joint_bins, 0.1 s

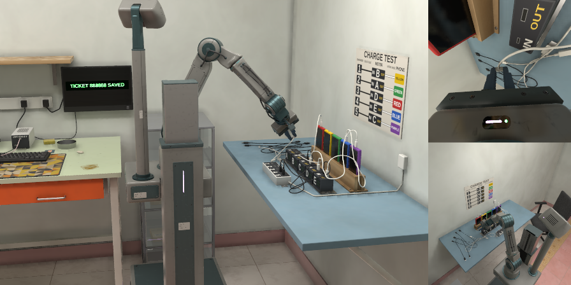R joints 98 19 -15 117 68 46 5, 11 -516 105, 45 -51 -73, -7 80 -60, 15. Torso joints 410. Base. Camera -2159 248 670, 95 -18 -25, -19 -98 0

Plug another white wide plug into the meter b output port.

131 125 127 130 126 125 105 0 128 128 128 128
